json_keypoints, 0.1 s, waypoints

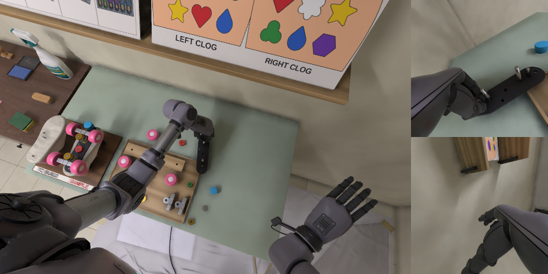R 444 -255 299, 75 -49 -44, 58 16 80, 96, tips 15 -12 123, 26 105 124, 5 106 125, -16 106 122, -40 102 103. L 466 207 32, -8 -4 -100, -49 87 1, 3, tips 15 -38 124, 21 -56 126, 5 -55 125, -12 -42 56, -28 -39 51. Base. Head 33 69. Camera 207 30 869, 30 20 -93, 54 -84 0
{"right": {"points": [353.5, -196.8, 352.0, 410.4, -264.6, 252.4, 477.1, -246.2, 345.4], "thumb": [15.0, -12.0, 123.1], "index": [25.9, 105.4, 124.4], "middle": [5.0, 106.2, 125.3], "ring": [-16.1, 106.2, 121.7], "little": [-39.7, 102.0, 103.2]}, "left": {"points": [476.1, 211.8, 151.7, 460.7, 217.2, 32.2, 471.8, 197.5, 32.0], "thumb": [14.8, -37.9, 124.0], "index": [21.2, -55.8, 125.7], "middle": [5.0, -55.2, 124.9], "ring": [-11.7, -42.2, 56.1], "little": [-27.6, -39.4, 51.5]}, "base": [0.0, 0.0, 0.000], "head": [0.575, 1.201]}

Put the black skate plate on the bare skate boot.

{"right": {"points": [353.7, -196.0, 352.4, 410.2, -263.4, 252.3, 477.2, -245.7, 345.3], "ring": [-16.1, 106.2, 121.8]}, "left": {"points": [477.0, 212.4, 172.5, 461.4, 216.1, 53.2, 471.1, 198.6, 53.1], "thumb": [17.8, -61.9, 114.0], "index": [20.2, -42.5, 120.4], "middle": [5.0, -45.2, 119.8], "ring": [-11.6, -42.5, 55.9], "little": [-27.5, -39.9, 51.2]}, "base": [-0.3, 0.1, 0.000], "head": [0.572, 1.200]}
